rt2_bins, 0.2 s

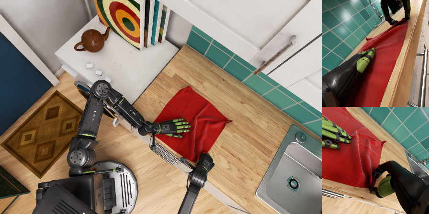R 615 137 926, 3 1 -100, 79 61 3, 31, tips 15 24 124, 23 70 126, 7 70 125, -10 40 66, -21 40 59. L 504 322 864, 34 2 -94, -94 -1 -34, 30, tips 55 -104 74, 27 -143 98, 4 -154 101, -18 -144 97, -40 -123 85. Camera 279 129 2083, 14 28 -95, 98 -14 10

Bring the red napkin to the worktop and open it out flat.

0 130 126 129 128 128 128 165 128 128 128 128 128 128 128 128 128 128 128 128 128 128 128 128 128 128 128 128 128 187 128 128 128 128 128 127 128 128 128 128 128 128 128 128 128
